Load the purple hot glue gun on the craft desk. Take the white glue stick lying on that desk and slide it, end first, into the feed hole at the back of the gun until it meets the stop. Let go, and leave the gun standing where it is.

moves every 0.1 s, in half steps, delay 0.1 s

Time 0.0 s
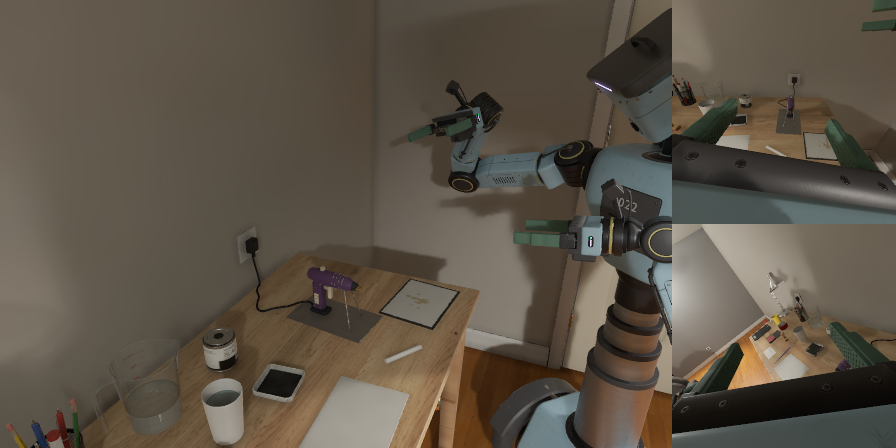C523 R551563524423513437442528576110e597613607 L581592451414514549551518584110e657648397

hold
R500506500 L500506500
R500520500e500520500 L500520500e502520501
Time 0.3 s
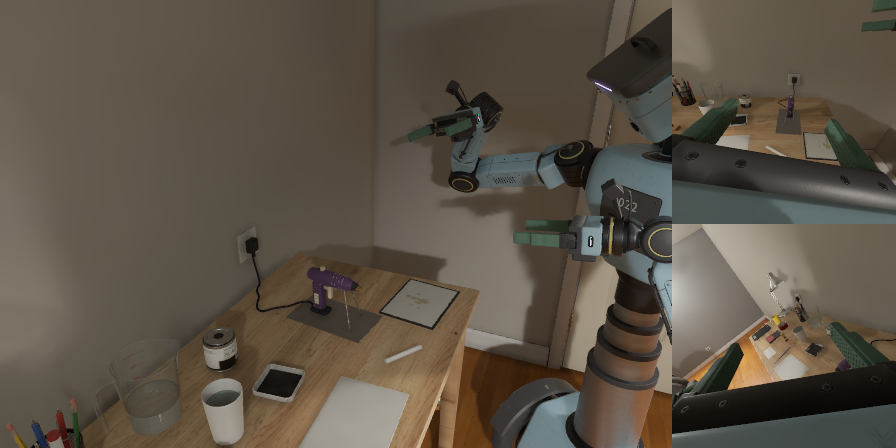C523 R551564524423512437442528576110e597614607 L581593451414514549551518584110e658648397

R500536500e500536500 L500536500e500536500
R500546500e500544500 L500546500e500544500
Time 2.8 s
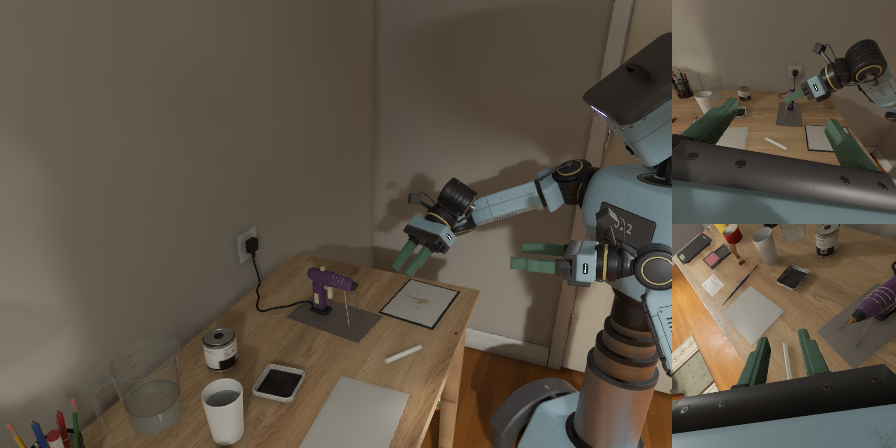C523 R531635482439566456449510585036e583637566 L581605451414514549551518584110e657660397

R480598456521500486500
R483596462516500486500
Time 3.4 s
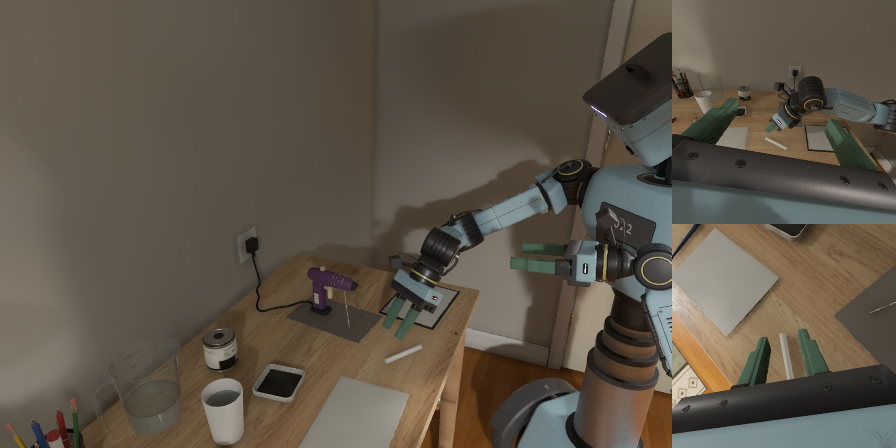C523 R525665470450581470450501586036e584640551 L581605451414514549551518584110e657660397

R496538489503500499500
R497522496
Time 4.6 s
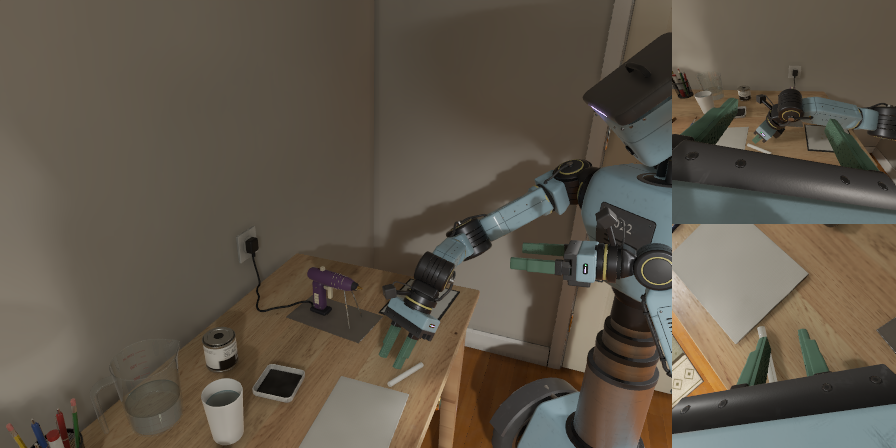C523 R523671455455583466441500581036e584637537 L581605451414514549551518584110e657660397

R498498481
hold
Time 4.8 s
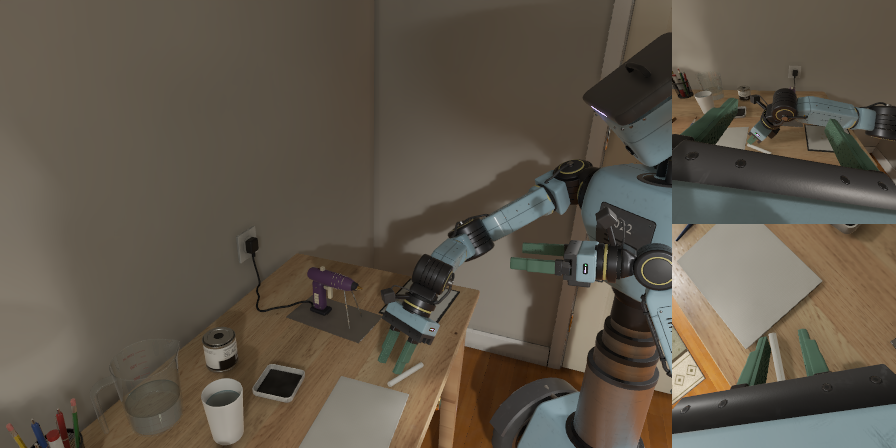C523 R523670452456583466439500579036e584636535 L581605451414514549551518584110e657660397

hold
hold
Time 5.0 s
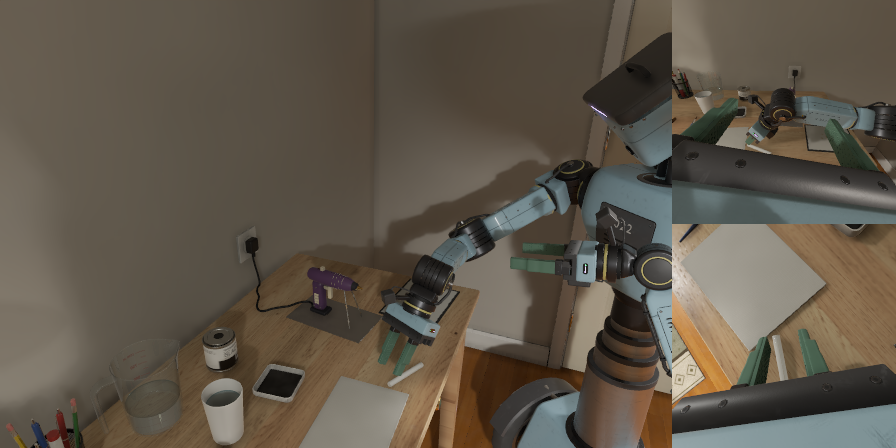C523 R523670452456583466439500579036e584636535 L581605451414514549551518584110e657660397

R499502497500498500500
R501504494
R504506493
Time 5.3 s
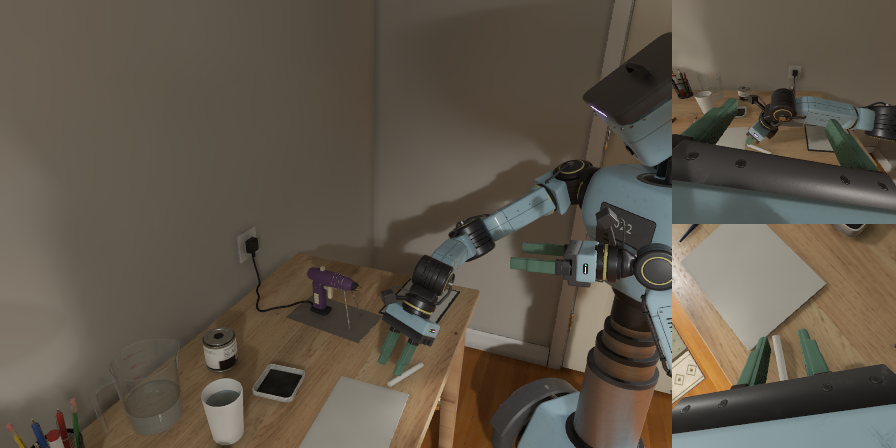C523 R522671452456583465438500579036e585636534 L581605451414514549551518584110e657660397

R504508493
R504508493
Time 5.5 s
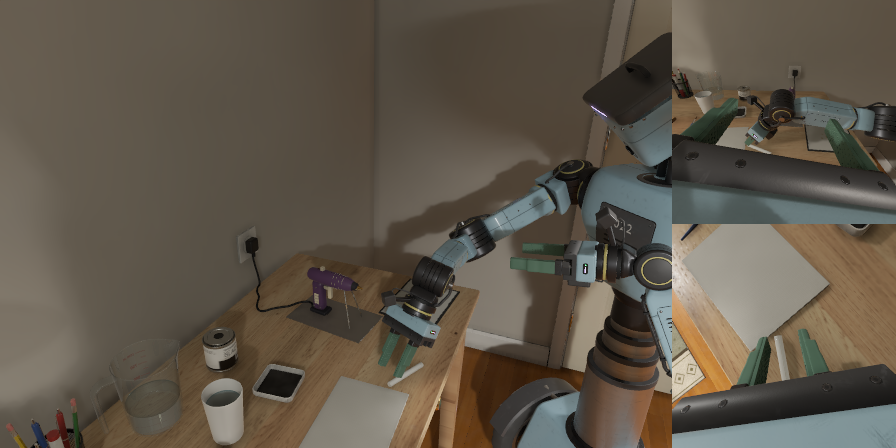C523 R523671451456583465438500579036e585636534 L581605451414514549551518584110e657660397

R505508491
R505508491
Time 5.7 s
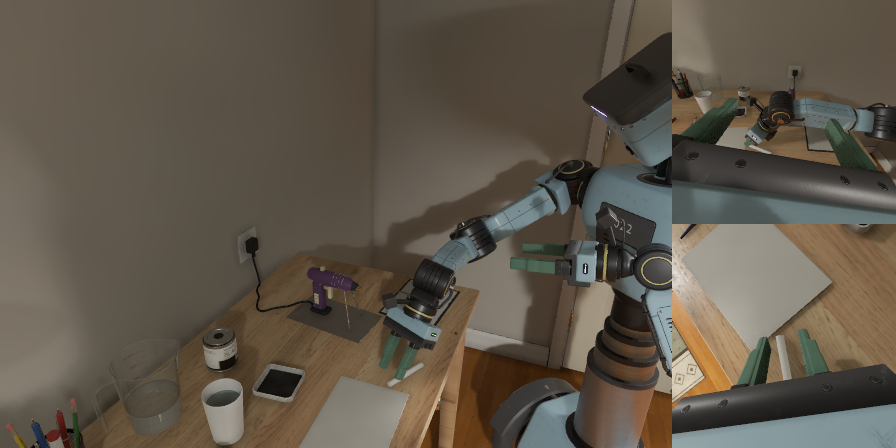C523 R523672450456583465438500579036e585636533 L581605451414514549551518584110e657660397

R503508495
R501510498
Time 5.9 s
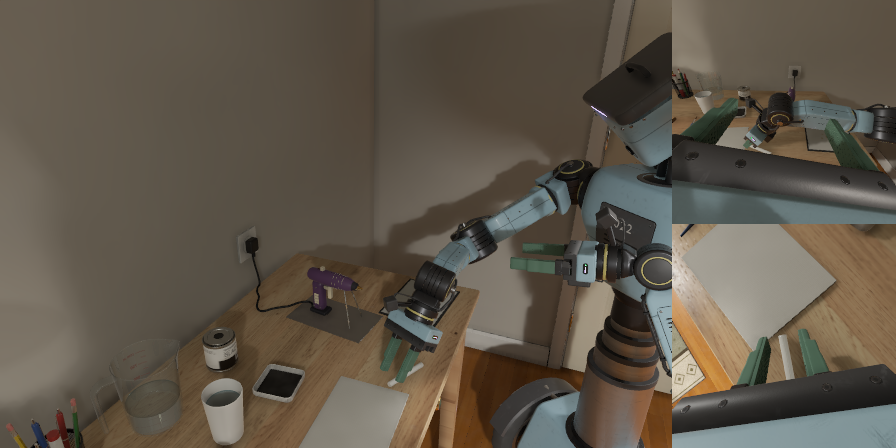C523 R524673449456583465438500579036e585637532 L581605451414514549551518584110e657660397

R500510500
R500510500
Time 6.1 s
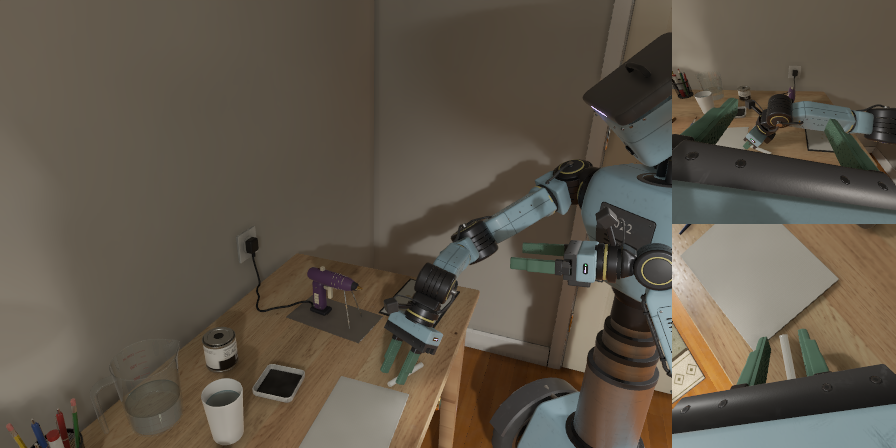C523 R524674449456583465438500579036e586637532 L581605451414514549551518584110e657660397

R500510500
R500510500
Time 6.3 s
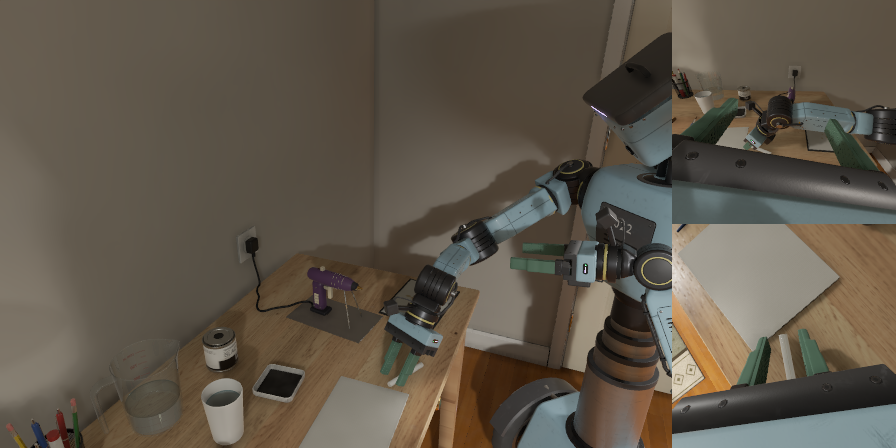C523 R524675449456583465438500579036e586637532 L581605451414514549551518584110e657660397

R500510500
R500510500
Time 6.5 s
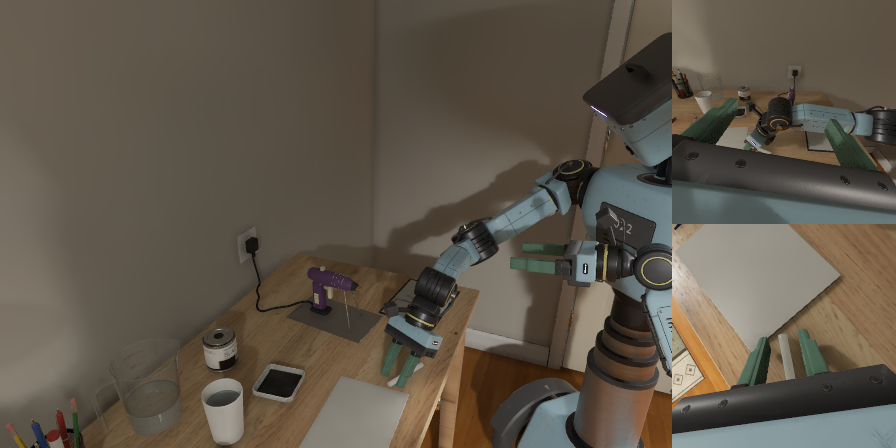C523 R524676449456583465438500579036e586638532 L581605451414514549551518584110e657660397

R500510500
R500500500
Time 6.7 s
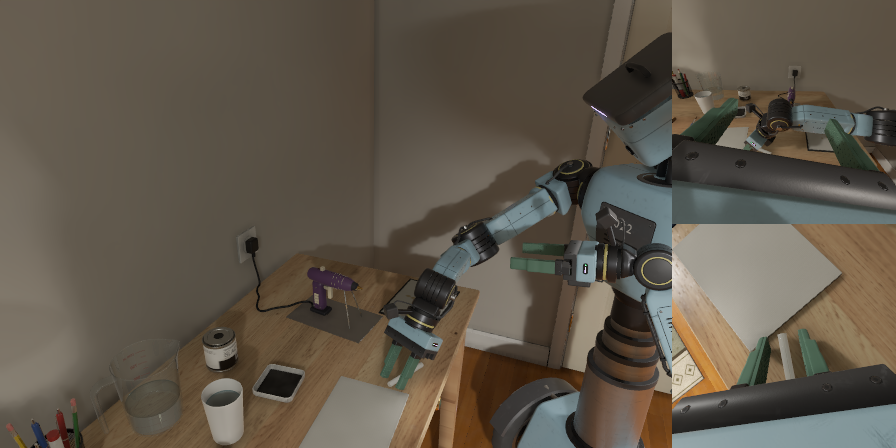C523 R524677449456583465438500579036e586638532 L581605451414514549551518584110e657660397

hold
hold
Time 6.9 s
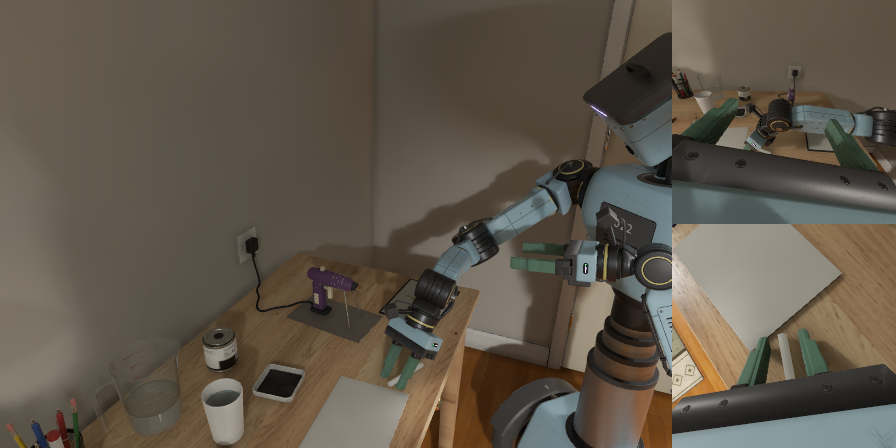C523 R524677449456583465438500579036e586638532 L581605451414514549551518584110e657660397

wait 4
R500498500
hold
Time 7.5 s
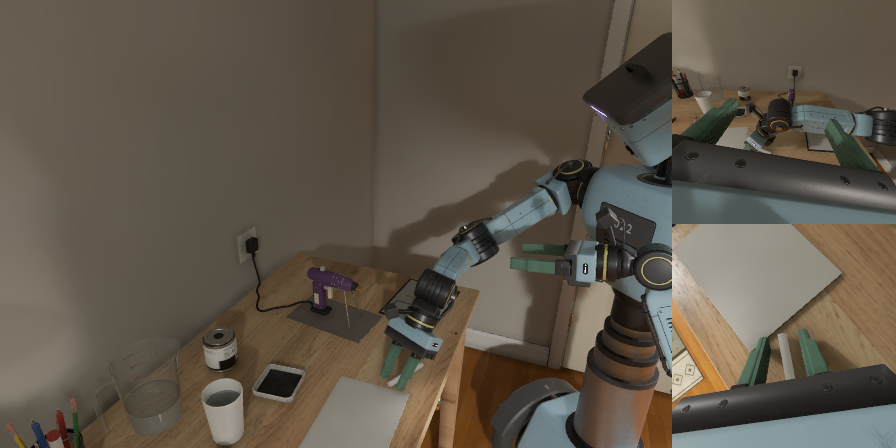C523 R524677449456583465438500579036e586638532 L581605451414514549551518584110e657660397

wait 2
R500500500500500500464
hold
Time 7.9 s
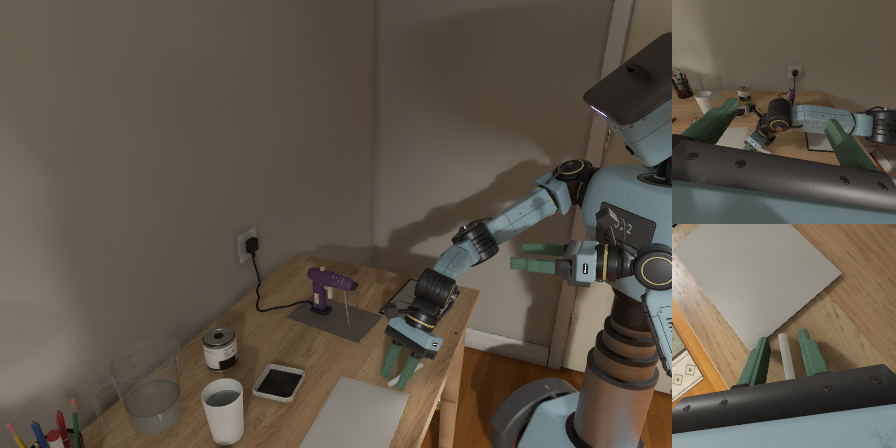C523 R524677449456583465438500579036e586638532 L581605451414514549551518584110e657660397

hold
hold
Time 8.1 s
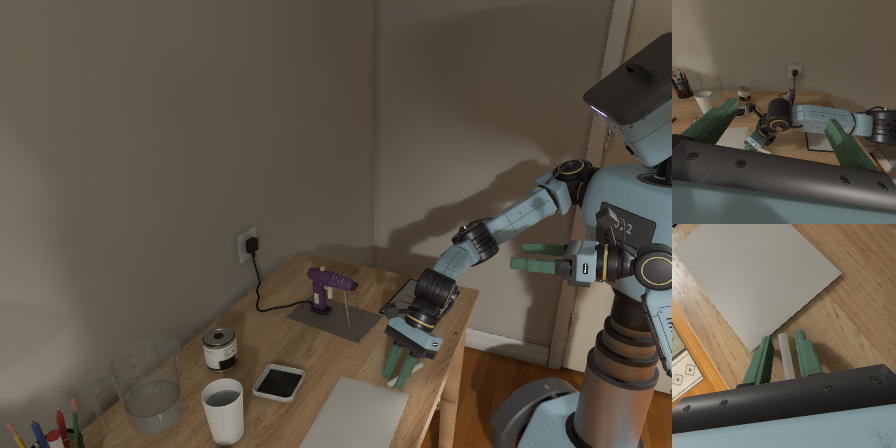C523 R524677449456583465438500579013e586638532 L581605451414514549551518584110e657660397

hold
hold
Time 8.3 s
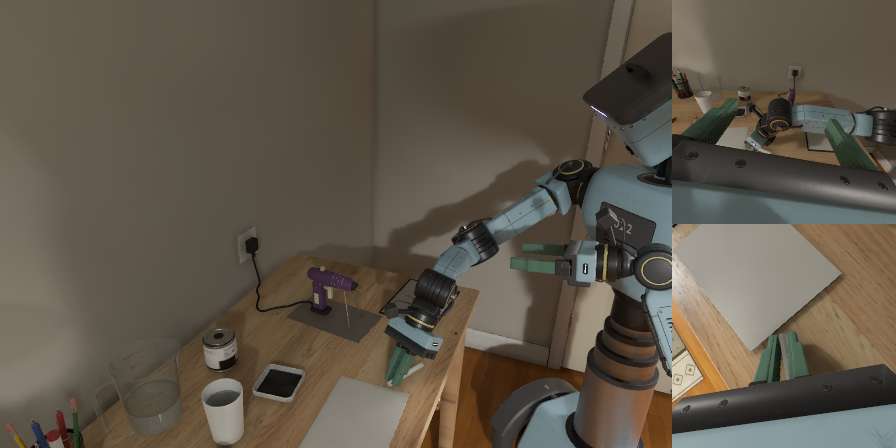C523 R524677449456583465438500579010e586638532 L581605451414514549551518584110e657660397

R500484500
R500456500
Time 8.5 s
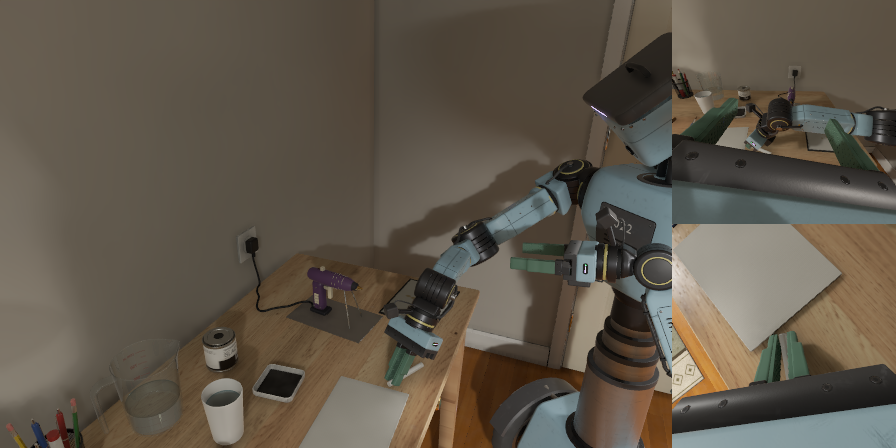C523 R524676449456583465438500579010e586637532 L581605451414514549551518584110e657660397

R499424502
R498404504497504501500
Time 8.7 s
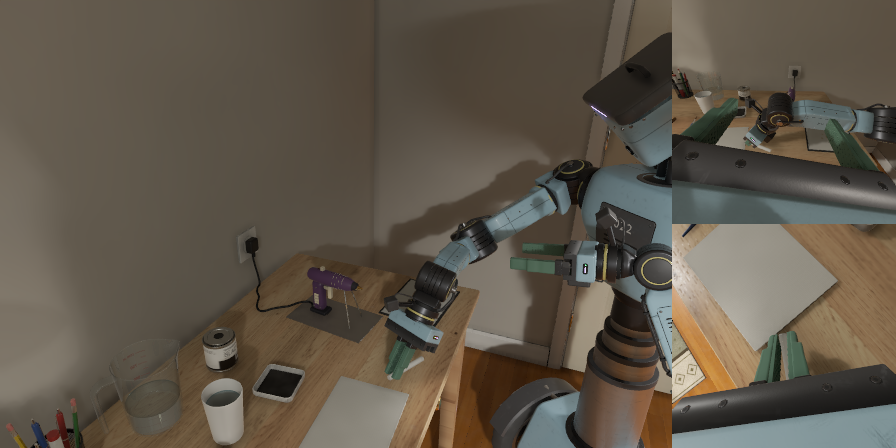C523 R524668449456583465438500579010e584634533 L581605451414514549551518584110e657660397

R495398511491512500500
R492404521485522499500
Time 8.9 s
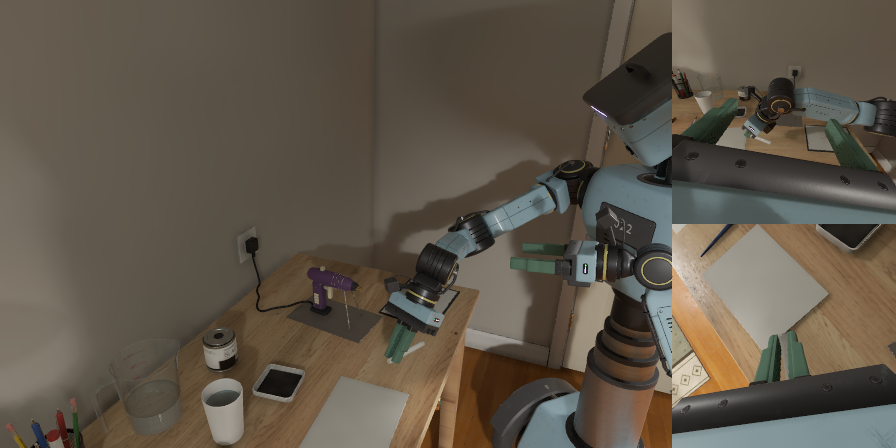C523 R524659449455582465440501580010e583632533 L581605451414514549551518584110e657660397

R487416534480528499500
R482428545478530500500
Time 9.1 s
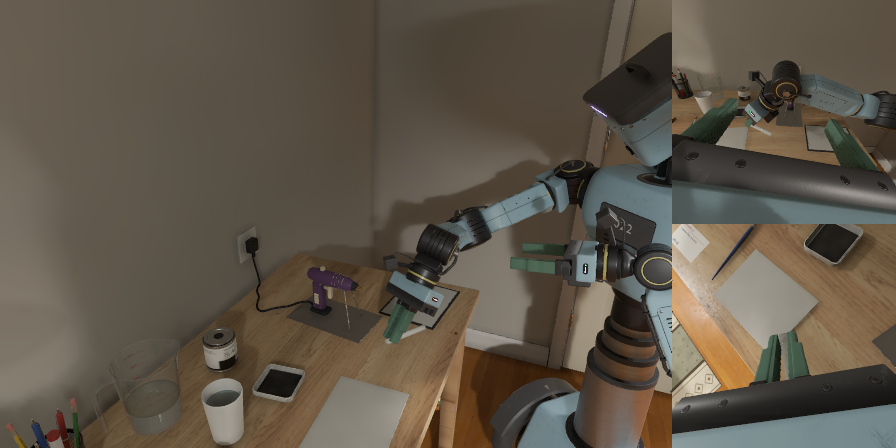C523 R522647453451579463450509586010e581628537 L581605451414514549551518584110e657660397

R479444554478530500500
R478460561478530500500
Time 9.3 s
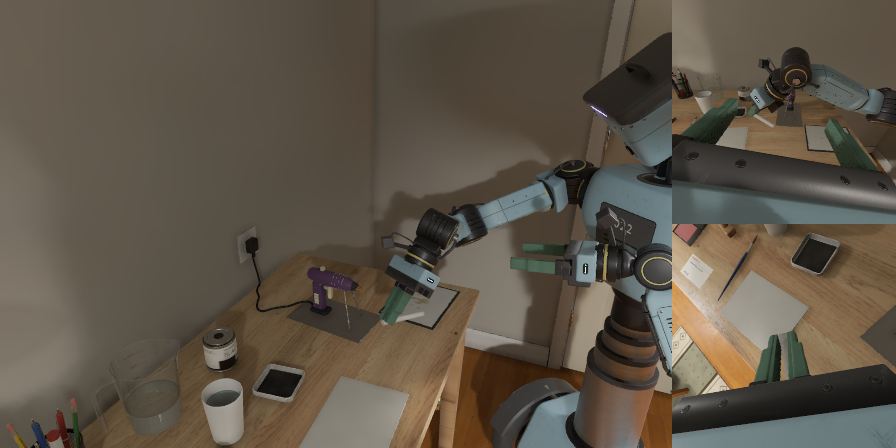C523 R520640459446576462460517590010e580628542 L581605451414514549551518584110e657660397

R479474563478530500500e501524547
R478482565477530502500
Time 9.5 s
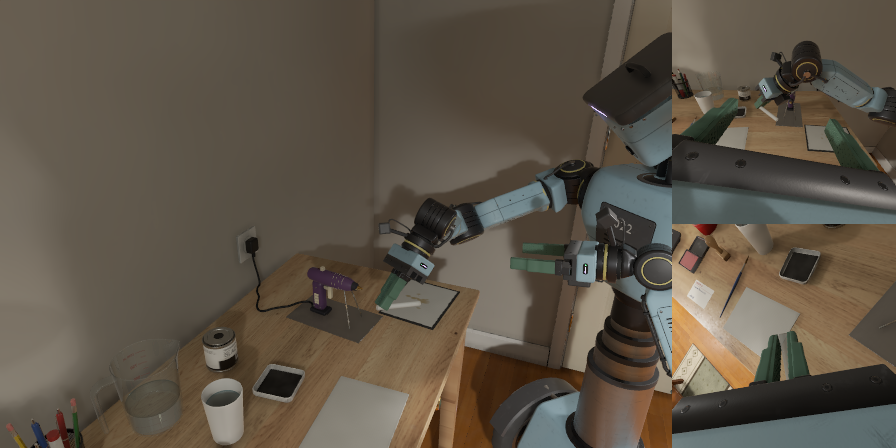C523 R518637466442572462471525592010e580631547 L581605451414514549551518584110e657660397

R476490566478530500500
R475496568478530500500
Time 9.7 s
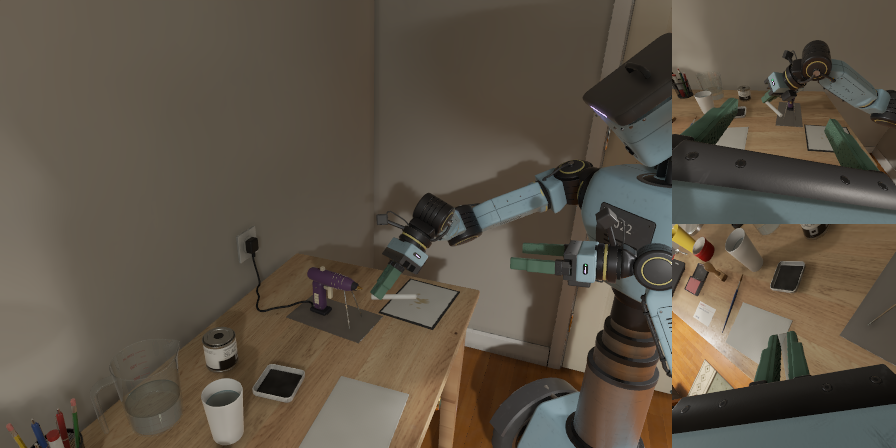C523 R515636474438569463481533593010e580633552 L581605451414514549551518584110e657660397

R477502567478530500500
R478504565478530500500
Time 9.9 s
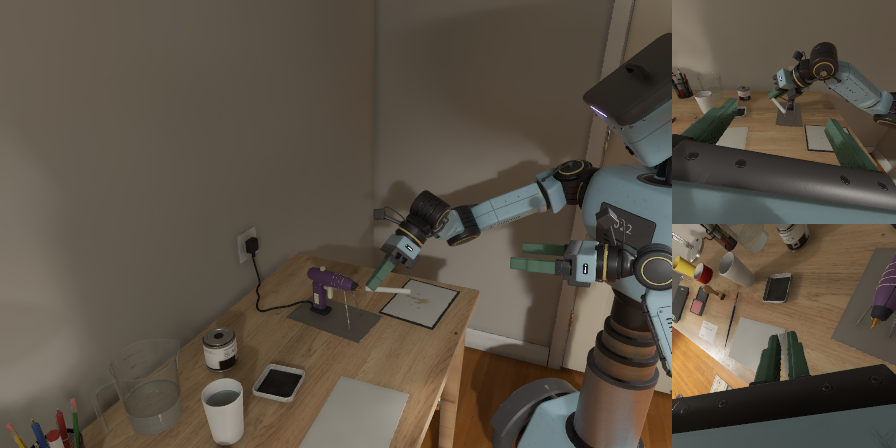C523 R513636479435567464489539591010e581635555 L581605451414514549551518584110e657660397

R477504567478530500500
R478506570478530500500
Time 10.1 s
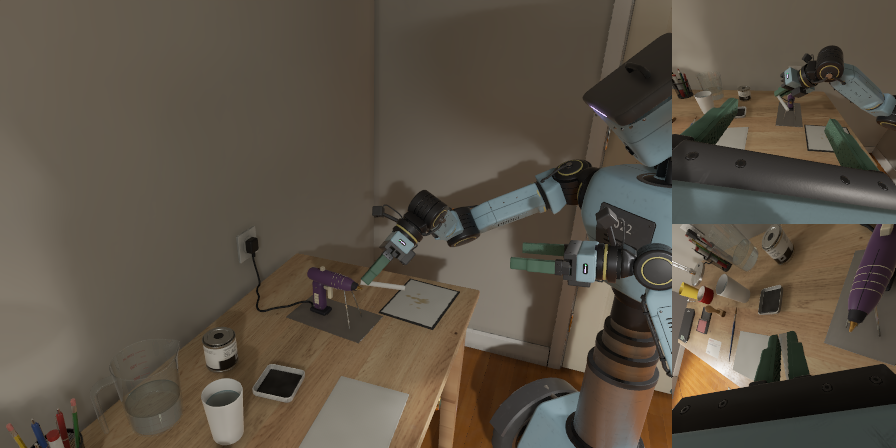C523 R511636486431564466499547588010e582638560 L581605451414514549551518584110e657660397

R477508571478530500500
R477506571479530501500
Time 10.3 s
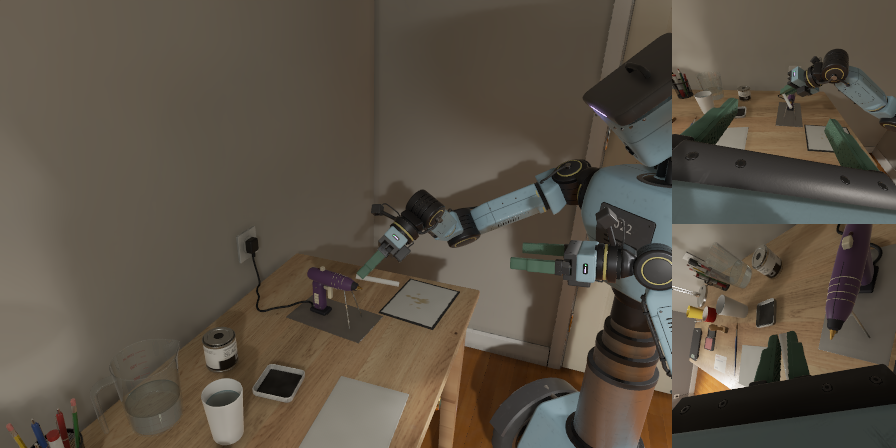C523 R508637496426560469511556582010e585642566 L581605451414514549551518584110e657660397

R477506571479530501500
R476506575478530500500
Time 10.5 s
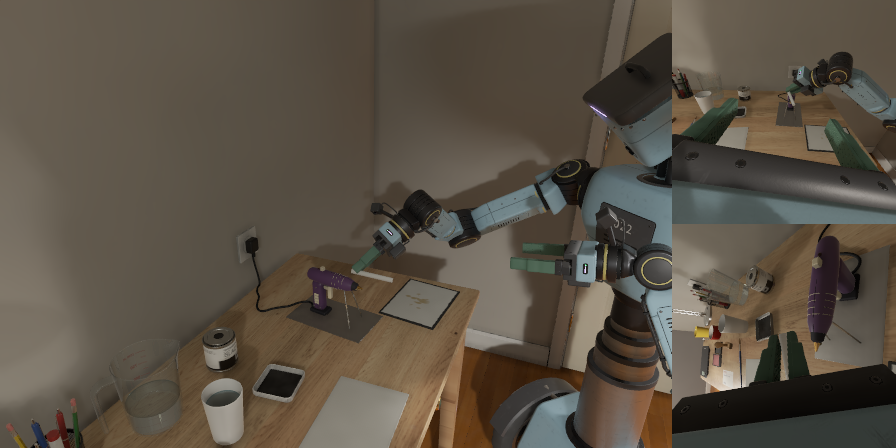C523 R506638504423558473520562575010e587644570 L581605451414514549551518584110e657660397

R476506573479528501500
R478506570482524500500
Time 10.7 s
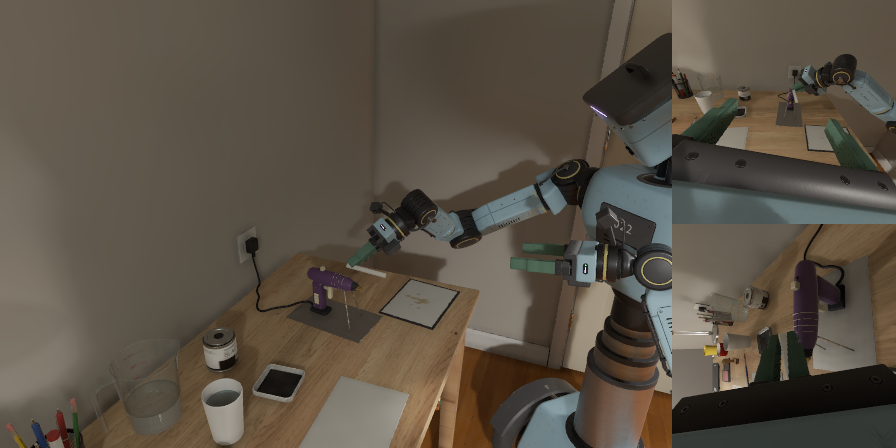C523 R503638512420556476528568567010e589646574 L581605451414514549551518584110e657660397

R483506561487520500500
R485504551488516501500
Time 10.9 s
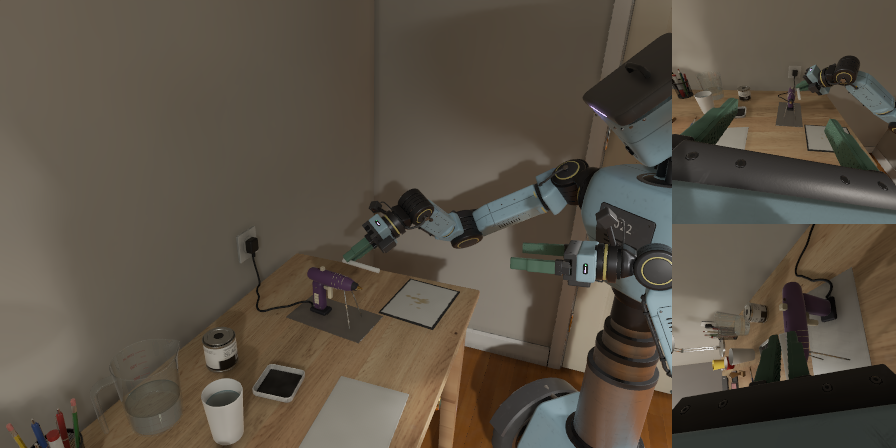C523 R501639519419554480533572561010e590647577 L581605451414514549551518584110e657660397

R489502535493510501500
R495502518
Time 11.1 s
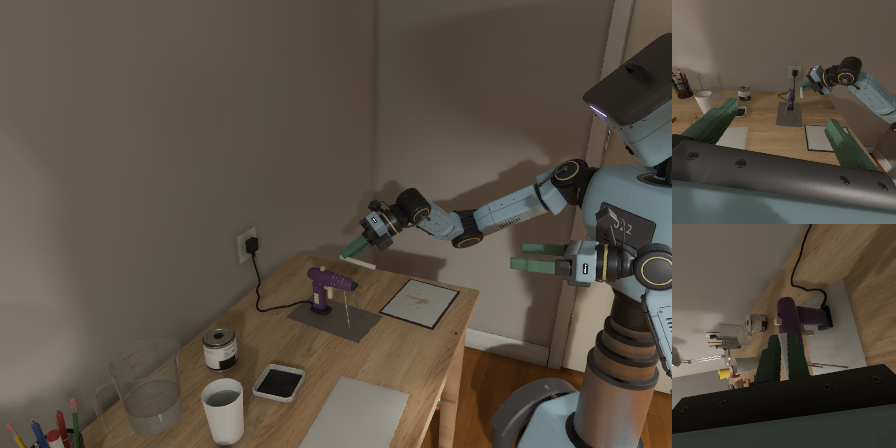C523 R500639522418554481535574558010e591648578 L581605451414514549551518584110e657660397

R498500504500502500500
hold
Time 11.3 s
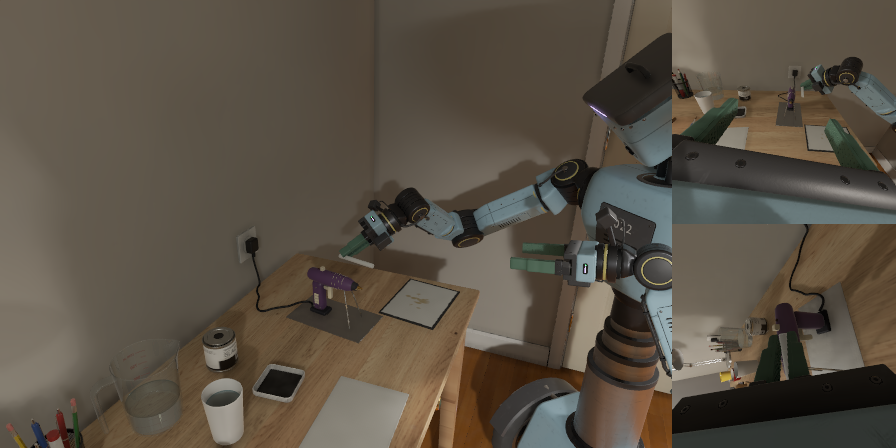C523 R500639524418554482535574557010e591648579 L581605451414514549551518584110e657660397

R501500498
R487500507
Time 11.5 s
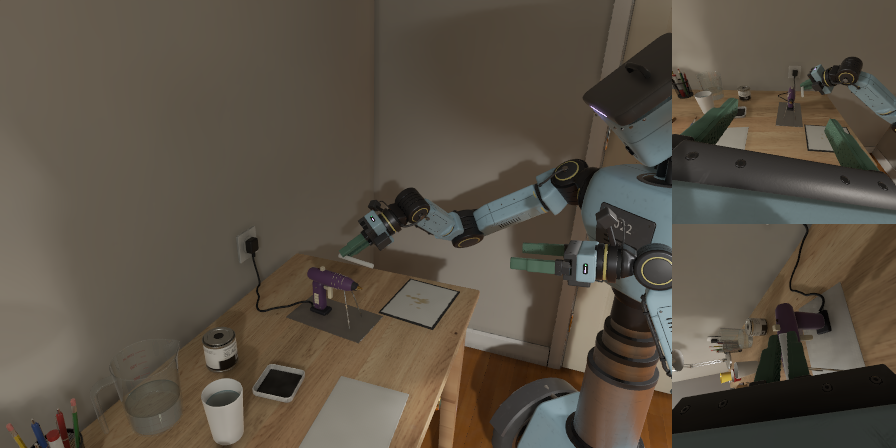C523 R499639524417554482536574557010e591648578 L581605451414514549551518584110e657660397

R466500519501500503500
R444498532502500505500
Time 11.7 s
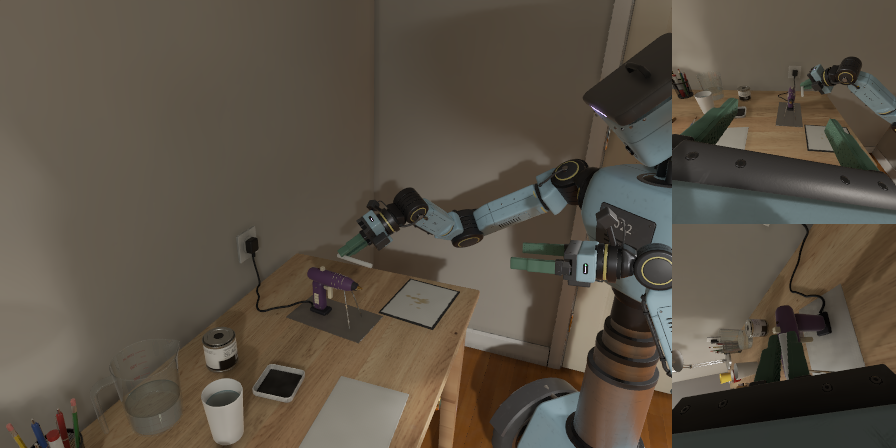C523 R496639525417553482535574557010e591647578 L581605451414514549551518584110e657660397

R426498544504498506500
R417498550505498507500
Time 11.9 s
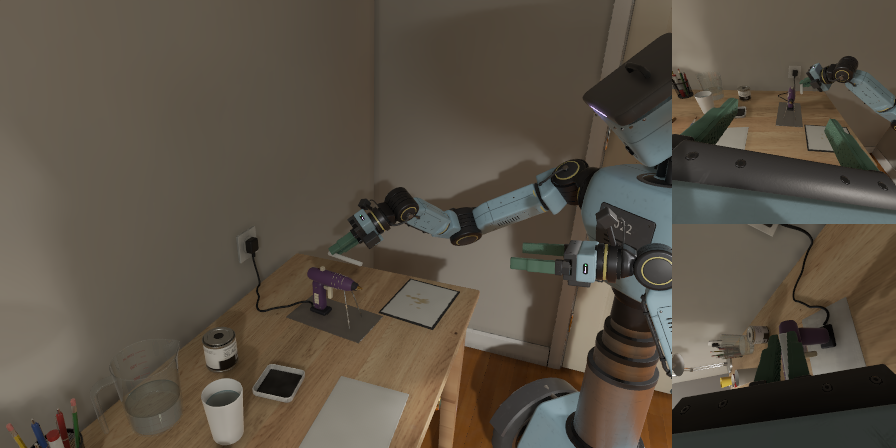C523 R488639530416552482533574558010e589644578 L581605451414514549551518584110e657660397

R413498552506500510500
R414498551506500510500
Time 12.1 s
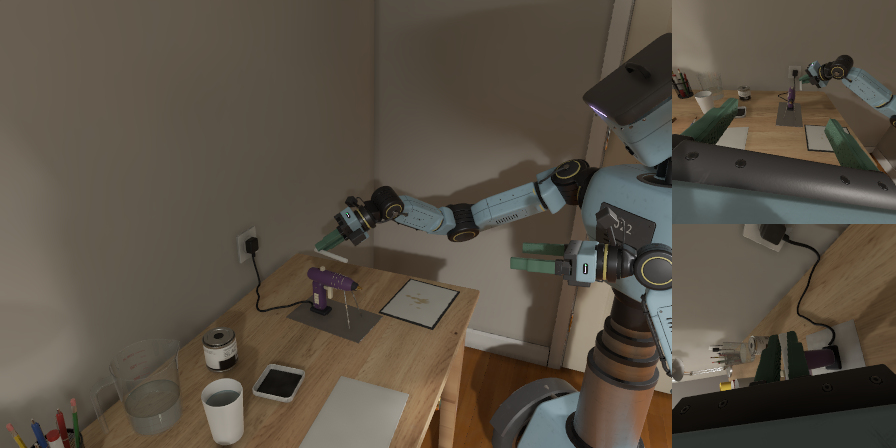C523 R479639536415549483531574560010e587641577 L581605451414514549551518584110e657660397

R416498547504500509500
R423506533504500509500
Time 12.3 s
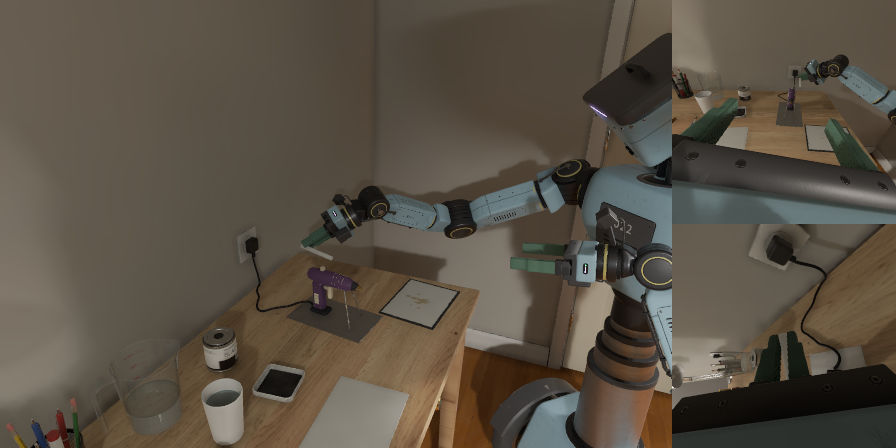C523 R469639541413547484528574561010e584636574 L581605451414514549551518584110e657660397

R432520510504500506500
R447530489503500504500
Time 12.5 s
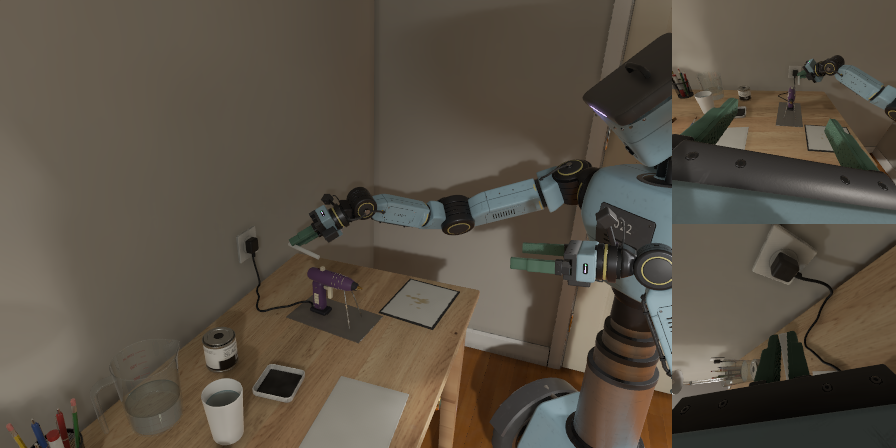C523 R462641543412545484527573562010e581632569 L581605451414514549551518584110e657660397

R468532475
R485528472
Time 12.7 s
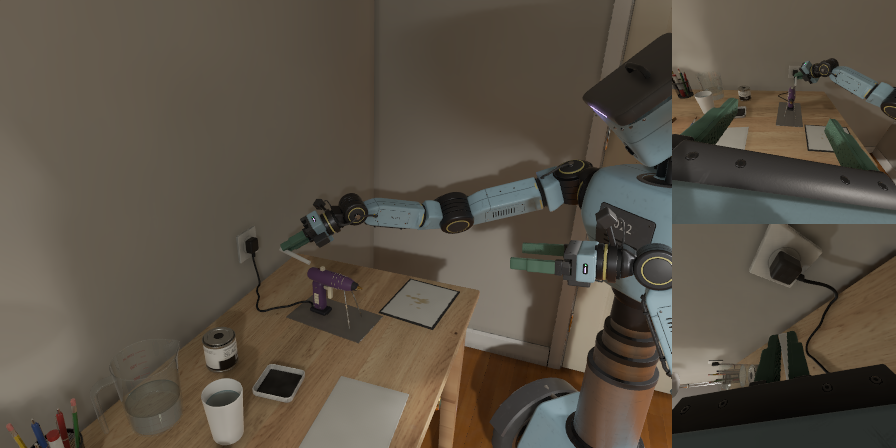C523 R458644540412545485526573563010e579628563 L581605451414514549551518584110e657660397

R497522479
R505514487
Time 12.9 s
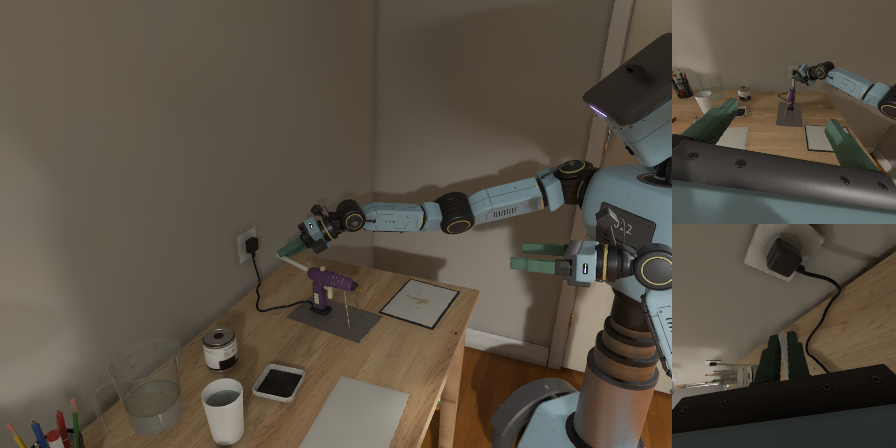C523 R457646538412544485526573563010e579628561 L581605451414514549551518584110e657660397

hold
hold
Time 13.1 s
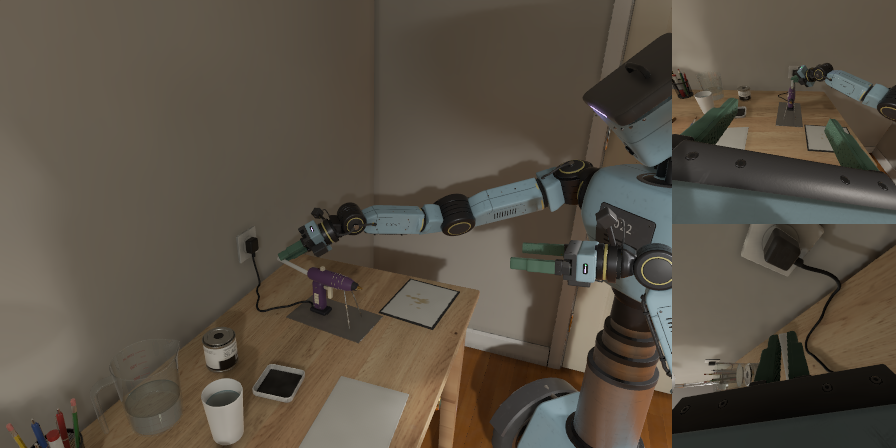C523 R458647537412544485526573563010e579629561 L581605451414514549551518584110e657660397

hold
R503498499
R506498501500498500500
